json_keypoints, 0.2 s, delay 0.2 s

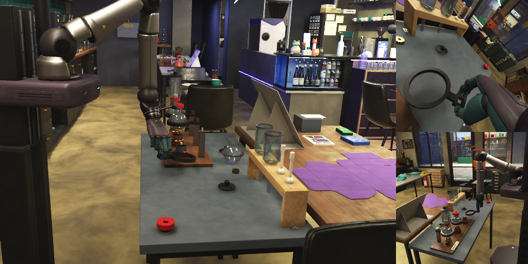R 379 136 84, -2 0 -100, 55 -84 0, 24, tips 16 29 123, 23 68 125, 7 68 124, -10 42 56, -22 42 51. Base. Camera 597 -1229 544, -6 96 -26, 100 7 3
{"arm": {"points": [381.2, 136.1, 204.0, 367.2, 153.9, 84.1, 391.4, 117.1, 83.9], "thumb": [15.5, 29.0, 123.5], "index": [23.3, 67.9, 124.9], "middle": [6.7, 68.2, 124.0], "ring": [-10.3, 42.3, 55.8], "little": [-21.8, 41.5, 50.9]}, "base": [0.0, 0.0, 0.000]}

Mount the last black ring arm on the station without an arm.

{"arm": {"points": [405.4, 169.7, 240.9, 388.7, 174.6, 121.2, 415.2, 162.6, 120.6], "thumb": [19.1, 59.3, 111.3], "index": [22.1, 51.8, 119.9], "middle": [5.8, 53.1, 118.3], "ring": [-10.5, 42.6, 55.5], "little": [-21.4, 41.5, 50.8]}, "base": [0.0, 0.1, 0.000]}
